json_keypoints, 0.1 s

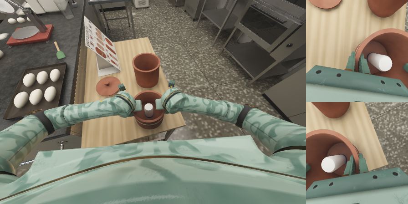R 353 -87 149, 39 2 -92, 3 -100 0, 13. L 351 88 149, 39 0 -92, 3 -100 1, 13. Base. Camera 102 -4 651, 48 -4 -88, -7 -100 0
{"right": {"points": [306.3, -88.6, 259.7, 352.6, -70.2, 149.3, 353.7, -103.2, 149.2]}, "left": {"points": [304.5, 87.8, 259.4, 351.3, 72.1, 148.8, 350.5, 104.6, 148.6]}, "base": [0.0, 0.0, 0.000]}

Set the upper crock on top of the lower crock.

{"right": {"points": [307.2, -90.7, 259.1, 353.9, -78.2, 148.8, 354.7, -98.2, 148.7]}, "left": {"points": [303.9, 89.1, 259.0, 350.7, 78.8, 148.6, 350.3, 98.8, 148.3]}, "base": [0.0, 0.1, 0.000]}
